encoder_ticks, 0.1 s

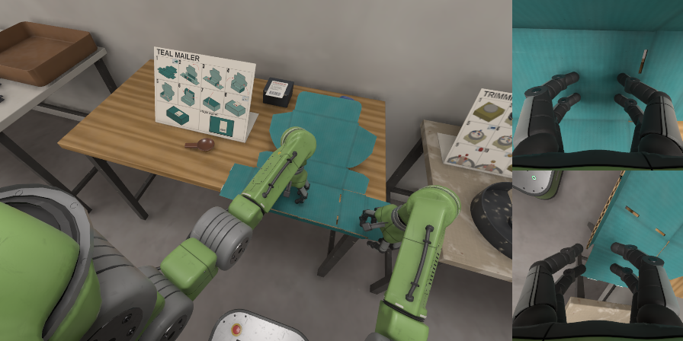R joints 7 -23 58 80 57 -134 15, 472 -215 834, 17 10 -98, 85 48 20, 40, tips 18 -28 147, 18 27 147, -18 28 147, -18 -28 146. L joints -17 5 57 36 41 -120 -32, 547 53 798, 1 -1 -100, 0 100 -1, 55, tips 18 36 147, 18 -35 146, -18 -35 147, -18 36 146. Torso joints 672. Base. Camera 99 23 1510, 57 19 -80, 31 -95 0
2128,1790,2705,2953,2696,525,2224,40,18,-28,147,18,27,147,-18,28,147,-18,-28,146,1855,2104,2699,2453,2516,683,1684,55,18,36,147,18,-35,146,-18,-35,147,-18,36,146,672,0,0,2048

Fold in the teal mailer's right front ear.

2082,1799,2686,2951,2666,560,2225,38,18,-27,147,18,25,147,-18,26,147,-18,-26,146,1853,2112,2679,2446,2504,697,1680,59,18,36,147,18,-40,148,-18,-38,147,-18,36,147,671,0,0,2048
